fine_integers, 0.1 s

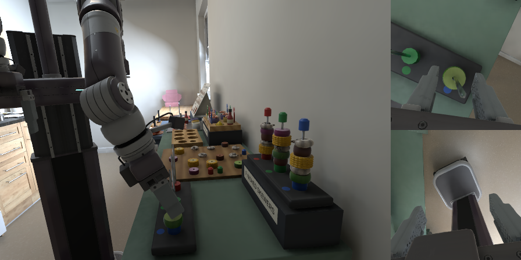R 310 -115 230, 0 0 -100, -26 -97 0, 94. L 581 142 87, 10 39 -92, 97 -26 0, 49. Base. Camera 921 -23 317, -81 55 -23, 57 82 -4
30979,-11465,23026,-31145,4084,17,9400,58136,14182,8672,-22593,-17364,-4684,4862,0,0,0

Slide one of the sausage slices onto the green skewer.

30943,-11472,23041,-31155,4087,4,9400,58149,14164,13775,-22573,-17359,-4660,4862,7,-7,-3
